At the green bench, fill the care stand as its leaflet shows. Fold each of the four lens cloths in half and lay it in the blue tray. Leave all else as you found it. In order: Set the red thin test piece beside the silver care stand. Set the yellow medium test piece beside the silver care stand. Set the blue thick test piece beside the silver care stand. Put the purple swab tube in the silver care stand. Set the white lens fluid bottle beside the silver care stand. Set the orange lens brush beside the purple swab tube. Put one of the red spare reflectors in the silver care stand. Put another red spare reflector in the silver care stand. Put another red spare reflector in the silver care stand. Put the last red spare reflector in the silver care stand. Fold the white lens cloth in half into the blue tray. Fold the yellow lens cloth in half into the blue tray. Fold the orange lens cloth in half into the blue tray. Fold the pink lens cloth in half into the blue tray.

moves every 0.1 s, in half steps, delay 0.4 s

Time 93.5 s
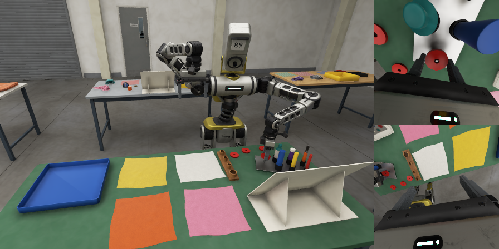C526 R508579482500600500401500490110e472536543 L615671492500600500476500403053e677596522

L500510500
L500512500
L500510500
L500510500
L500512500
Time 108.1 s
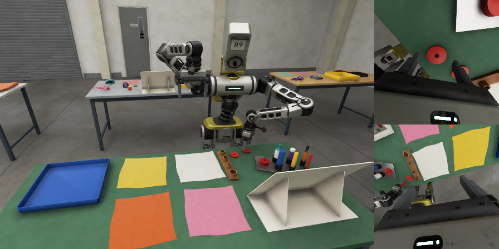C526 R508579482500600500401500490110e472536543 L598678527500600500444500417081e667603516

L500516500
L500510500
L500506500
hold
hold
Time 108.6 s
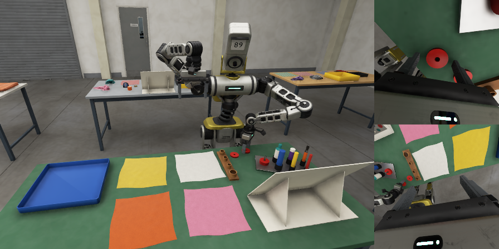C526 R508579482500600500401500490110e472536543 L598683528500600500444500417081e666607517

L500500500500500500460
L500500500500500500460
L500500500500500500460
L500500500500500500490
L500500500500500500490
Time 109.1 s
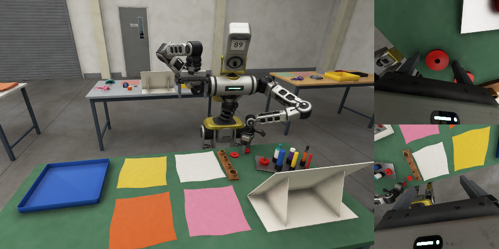C526 R508579482500600500401500490110e472536543 L598684527500600500444500417080e666607517

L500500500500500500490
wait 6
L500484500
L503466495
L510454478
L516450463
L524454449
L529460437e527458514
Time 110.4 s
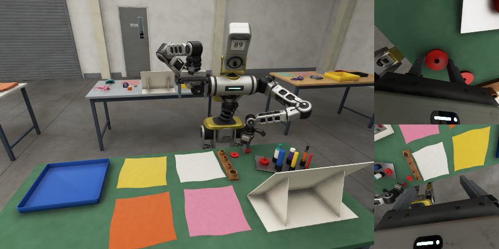C526 R508579482500600500401500490110e472536543 L598682527500600500444500417054e667605517

L530466436500496500500e525460513
L529472437500492500500
L528482443500484500500
L527488447501476498500
L526492449499472498500
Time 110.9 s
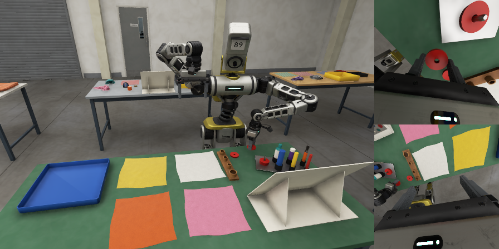C526 R508579482500600500401500490110e472536543 L603671516500600500444500417054e673596519

L523494452498472499500
L521496460500474500500
L517500467500478500500
L512510478498486499500
L506516487
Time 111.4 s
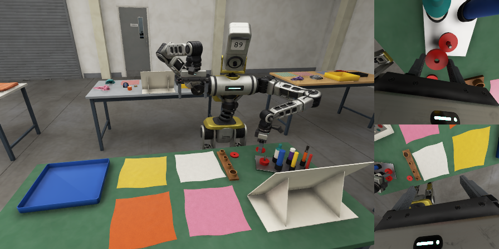C526 R508579482500600500401500490110e472536543 L611666500501600500460500408054e677592522

L503512495
L501504498500500500500
hold
hold
hold
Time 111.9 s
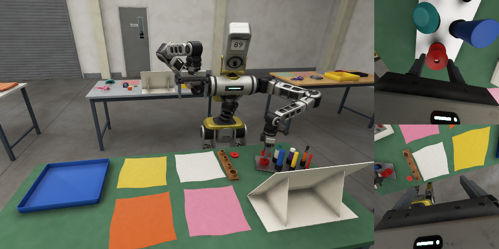C526 R508579482500600500401500490110e472536543 L615667493501600500475500403054e678593523

L499504502
L499508502
L500510500
L501508498
L500508500
L500510500
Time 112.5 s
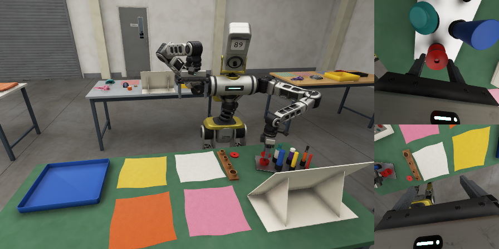C526 R508579482500600500401500490110e472536543 L615668493501600500475500403054e677594523

L500510500
L500510500e497498497
L500510500
L500508500
L500510500
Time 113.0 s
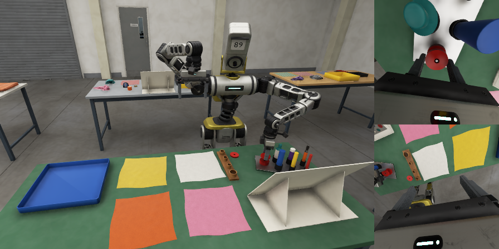C526 R508579482500600500401500490110e472536543 L615671492501600500475500403054e677595522

L500510500
L500510500
L500510500
L500510500
L500508500
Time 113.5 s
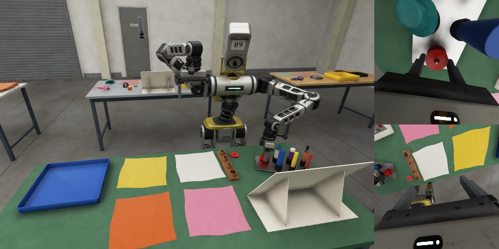C526 R508579482500600500401500490110e472536543 L615674492501600500475500403054e677596522

L500508500
L500510500
hold
L500500500
hold
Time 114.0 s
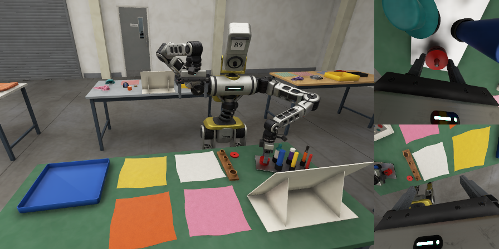C526 R508579482500600500401500490110e472536543 L615676492501600500475500403054e676597522

hold
hold
hold
hold
L500500500500500500518
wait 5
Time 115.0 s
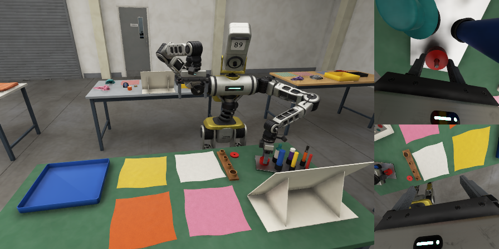C526 R508579482500600500401500490110e472536543 L615677492501600500475500403072e676598522

L500482500
L498464501
L487450509
L473448517502500501504
L451468528
L432494538
L424506544e447508465
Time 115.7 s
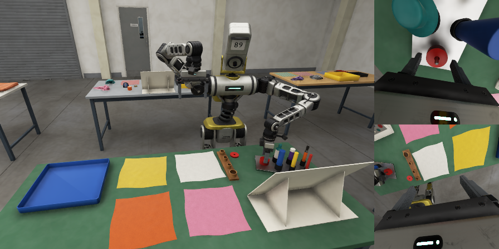C526 R508579482500600500401500490110e472536543 L614671493501600500475500403072e677595522

L426510544500502500503e443510466
L433516540500510500500e442514470
L441522536500520500500e445518475
L446526531499526502500e449518480
L449528530499528502500
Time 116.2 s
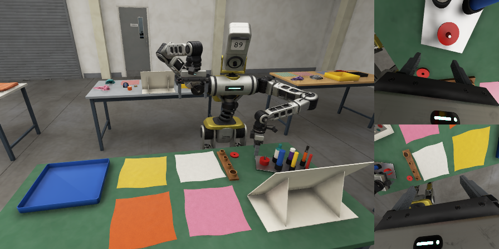C526 R508579482500600500401500490110e472536543 L598666502500600500475500403079e665595514

L456526525500528500500
L463524523500524500500
L471518517500518500500
L480514513500512500500
L490508506500506500500
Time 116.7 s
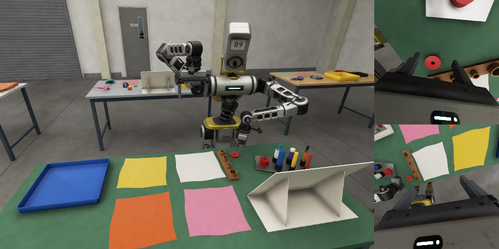C526 R508579482500600500401500490110e472536543 L584672511500600500458500409079e653599509

hold
hold
hold
L500504500
L498510499
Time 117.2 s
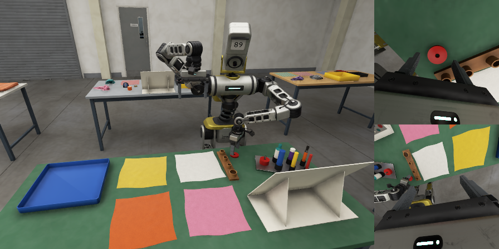C526 R508579482500600500401500490110e472536543 L577677515501600500444500417079e645603508

L498518499
L500522500
L500522500
L501520498
L500516500
L499510502
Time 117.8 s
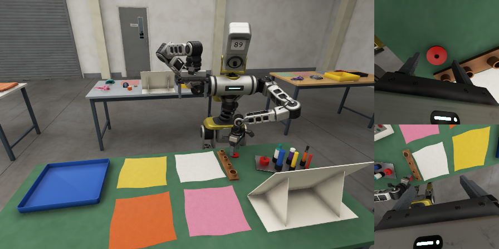C526 R508579482500600500401500490110e472536543 L576680515501600500444500417079e645605508

L500506500
hold
hold
L500500500500500500460
L500500500500500500460
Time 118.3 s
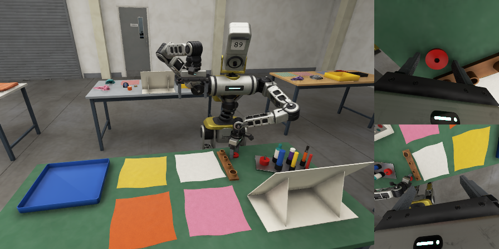C526 R508579482500600500401500490110e472536543 L577684515501600500444500417079e645607509

L500500500500500500460
L500500500500500500490
L500500500500500500490
L500500500500500500490
hold
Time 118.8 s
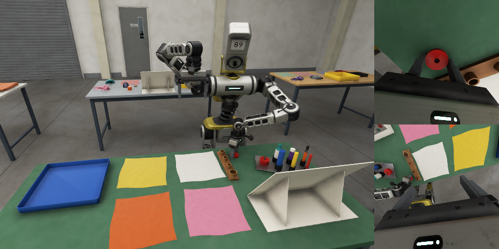C526 R508579482500600500401500490110e472536543 L577684515501600500444500417054e645607509

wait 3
L502482499
L507466496e509476496
L522456487e525466499
L540452476e548460505
L556454468e561458512
L566462464
L566468462500498500500
L566474462500494500500
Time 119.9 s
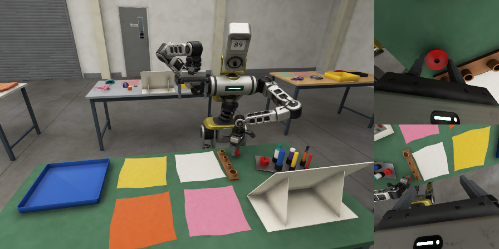C526 R508579482500600500401500490110e472536543 L580677513500600500444500417054e651600509

L561480465500486500500
L559486466500476500500
L557492466501470498500
L552494468501470498500
L545496473500474500500
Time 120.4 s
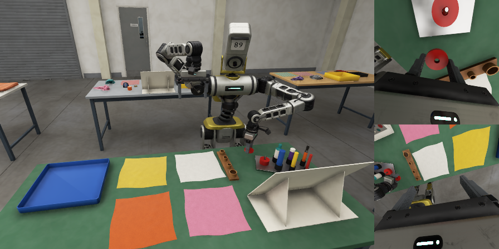C526 R508579482500600500401500490110e472536543 L596668503500600500446500416054e665594514

L539500477500478500500
L527508484500486500500e512494509
L515516492500494500500e503498503
L505512497e498506499
hold
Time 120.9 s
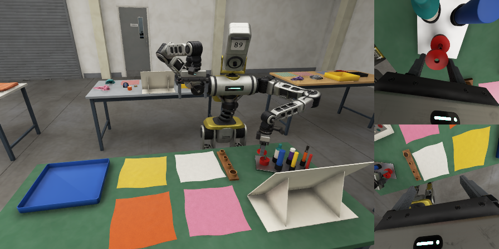C526 R508579482500600500401500490110e472536543 L612665494500600500471500404054e677592522

hold
hold
hold
L500504500
L500508500
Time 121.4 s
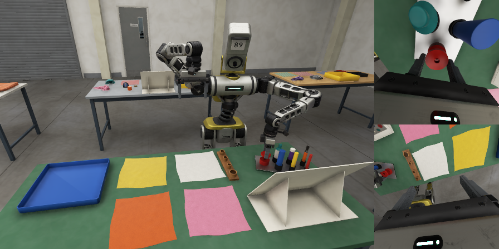C526 R508579482500600500401500490110e472536543 L615667492500600500475500403054e677592522

L500510500
L500510500
L500510500
L498512499
L500512500
L500510500
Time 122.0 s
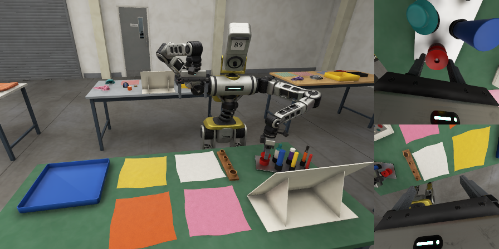C526 R508579482500600500401500490110e472536543 L615669492500600500475500403054e677593522

L500510500
L500512500
L501512498
L500510500
hold
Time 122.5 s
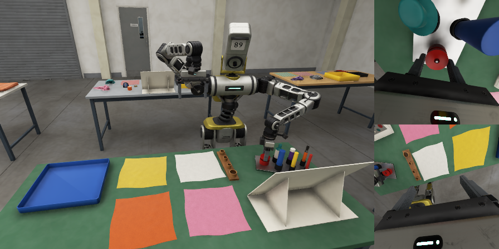C526 R508579482500600500401500490110e472536543 L615673492500600500475500403054e677595522

L500502500
hold
hold
L500500500500500500518
hold
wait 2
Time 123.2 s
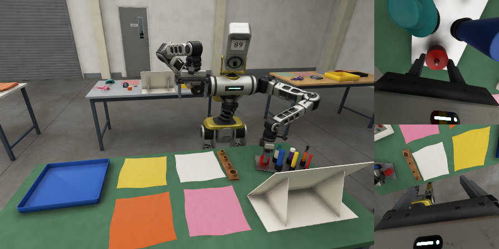C526 R508579482500600500401500490110e472536543 L615675492500600500475500403054e676596522

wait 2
L500482500
L500458500
L500434500
L500416500e509456505
L500406500e507446506
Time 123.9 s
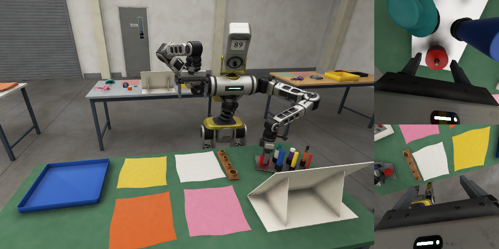C526 R508579482500600500401500490110e472536543 L615673492500600500475500403072e676595522

L502408499500502500500
L507432498500514500500
L511460497500526500497
L514478495501534498500
L514482495500536500500
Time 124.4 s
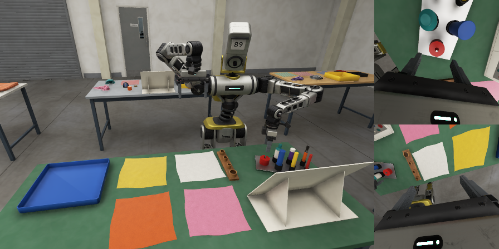C526 R508579482500600500401500490110e472536543 L615650492500600500475500403072e679584524

L514482495500536500500
L516484496500536500500
L514484493500536500500
L514482493500536500497
L516482496501536498500
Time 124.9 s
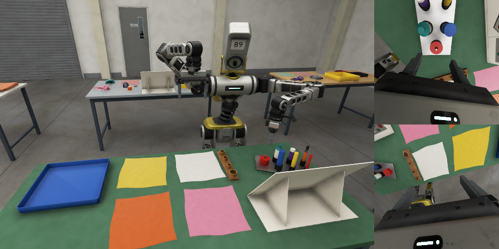C526 R508579482500600500401500490110e472536543 L618643491500600500449500414069e681581526

L516484496501536498500
L514484493500536500500
L514482493500536500500
L514482495500536500500e504490507
L514484495500536500496e508490510
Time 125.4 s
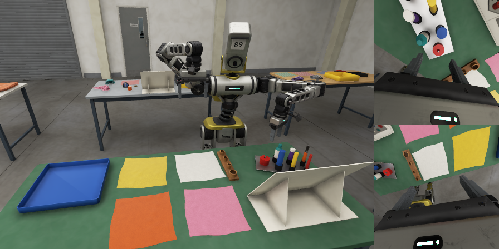C526 R508579482500600500401500490110e472536543 L623638490501600500420500439066e683580529

L516484496500536500500e504494507
L516484496500536500497
L514482495500536500500
L514482493500536500500
L514482493501536498500
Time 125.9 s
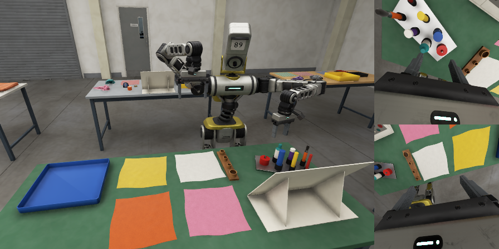C526 R508579482500600500401500490110e472536543 L627633488500600500404500471062e685578531

L516484496501536498497
L516484496500536500500
L514482495500536500500
L514482495500536500500
L514484495500536500500
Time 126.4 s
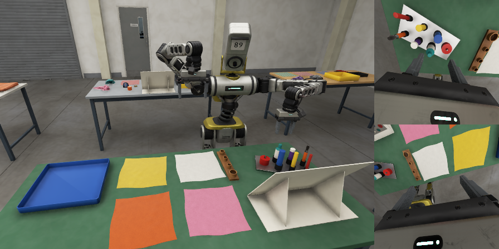C526 R508579482500600500401500490110e472536543 L630629487500600500400500502058e686578532

L514484493500536500500e503494505
L516482494500536500497e501490504
L516484496500536500500
L514484495500536500500
L514482495500536500500
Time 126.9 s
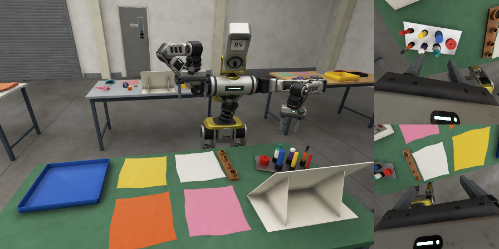C526 R508579482500600500401500490110e472536543 L634624486500600500407500536058e687578534

L514482495500536500497
L516484496500536500500
L514484493500536500500
L514484493501536498500
L514482495501536498500
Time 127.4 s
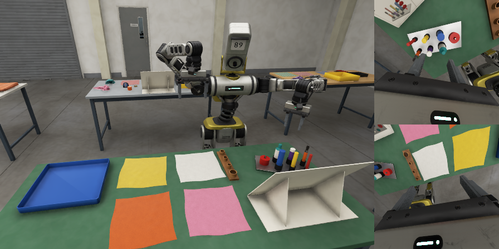C526 R508579482500600500401500490110e472536543 L639618484500600500427500569052e688576536

L514482495500536500500
L516482496500536500497e502488507
L516484496500536500500e501490504
L514484495500536500500
L514484495500536500500
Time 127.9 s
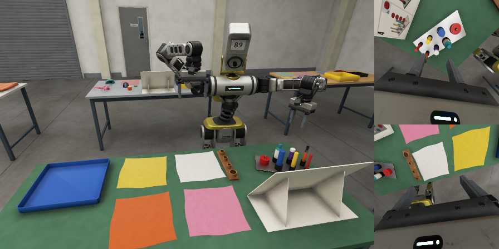C526 R508579482500600500401500490110e472536543 L642614483500600500453500588052e688576536

L514482493500536500497
L516482494500534500500
L516484496498534499500
L514486495498532499500
L511486497500528500500
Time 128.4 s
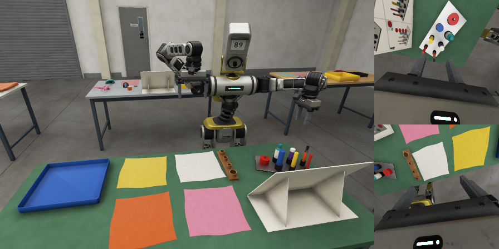C526 R508579482500600500401500490110e472536543 L647609481500600500489500599046e689574537

L507490498500522500500e498486501
L505494497500516500500e499486504
L504496499500508500500
hold
hold
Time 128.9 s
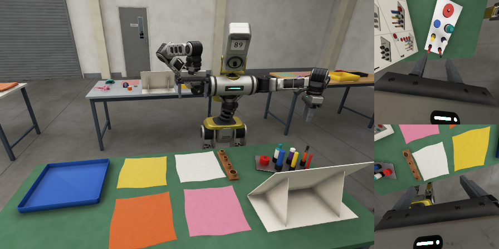C526 R508579482500600500401500490110e472536543 L650605480500600500518500598046e689573537

hold
B500500498
B499500494
B498500487
B497500480
L498500499 B495500473
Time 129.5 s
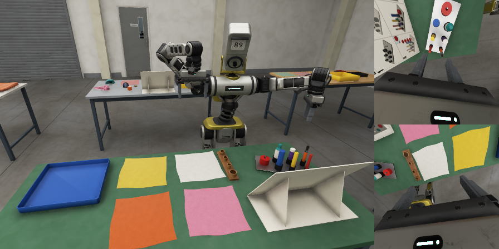C526 R508579482500600500401500490110e472536543 L651604480499600500521500598046e689572537

B494500467
R498500501 B493500460
B493500454
L498498499 B492501449
R499500502 B491501444
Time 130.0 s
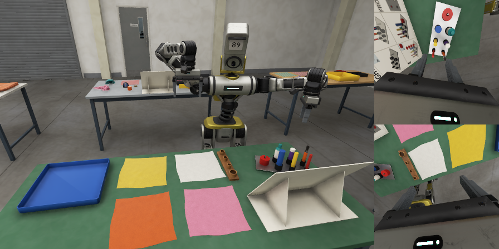C526 R499579490500600500400500499110e469536554 L641605476499600500530500596046e684572529

B490501439
B489500434
L498500499 B488500431
B488501427
B488501424
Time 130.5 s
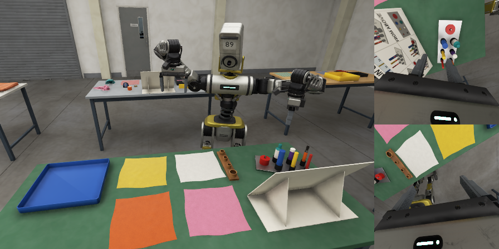C526 R481579512500600500402500519110e464536581 L617604469499600500549500587046e670572513

L502500501500502500500 B487501422
B487501420
R499500502 L499500502 B487501418
B486501418
B486501418
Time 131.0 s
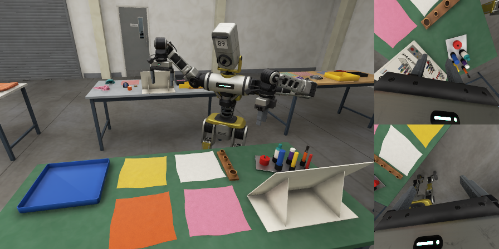C526 R465579544500600500410500543110e466537611 L586604467500600500569500572046e651572498

B487501418
B487501419
B487501421
B487501423
B488501426
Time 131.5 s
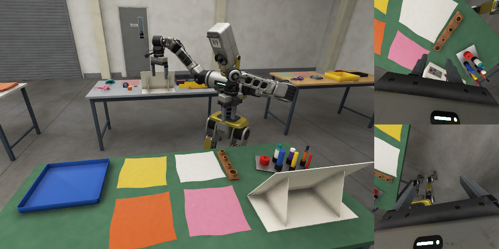C526 R458579592500600500430500572110e484537658 L545604479500600500590500543046e613572484

B488501430
B489501433
B490500437
B491500442
B491500447
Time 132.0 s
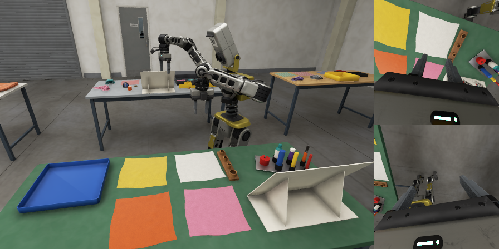C526 R465579632500600500454500589110e509537688 L515604498500600500599500515046e582572484

L501500498 B492501453
R501498498 B493501459
B494500465
R499500498 L501500498500498500500 B495500471
B497500477
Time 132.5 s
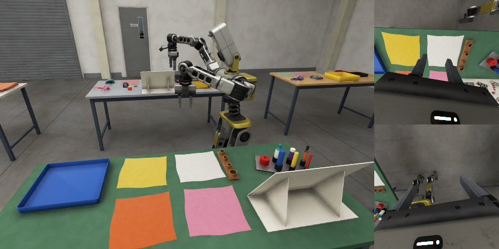C526 R477579659500600500475500597110e532537704 L497604518500600500600500493046e560572489

B498500484
R499500498 L501502498 B499500491
hold
hold
hold
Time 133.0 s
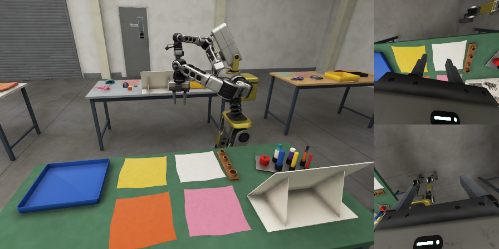C526 R485579671500600500484500599110e543536709 L491604528500600500599500484046e551572493

B503500500
B508500499
B516500500
B523500500
B530500500
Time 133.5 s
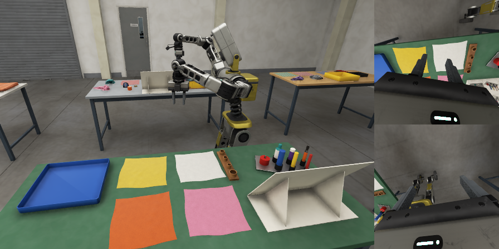C526 R485579671500600500485500599110e544536710 L490604529500600500599500483046e549572494

B537500501
B543500501
B548500501
B552500501
B557500501
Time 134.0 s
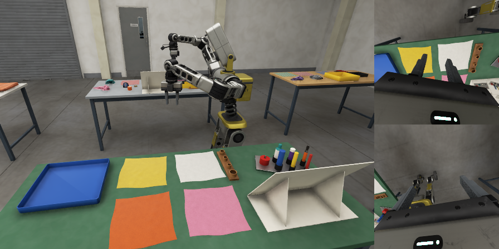C526 R472579669500600500485500599110e531536708 L477604527500600500599500483046e535572492

B561500500
B565500501
B567500501
B569500501
B570500501
